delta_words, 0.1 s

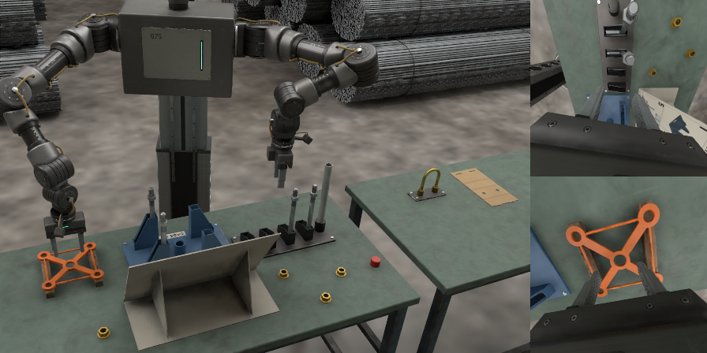R -521 1141 1317, 0 100 0, -92 0 -38, 64. L 108 960 1498, -1 100 0, 17 0 -99, 50. Base. Camera 1230, 4 54 84, 100 -7 0

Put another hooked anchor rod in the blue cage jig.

R right 0 L right 45 down 16 away 5 ccw 11 B500500500
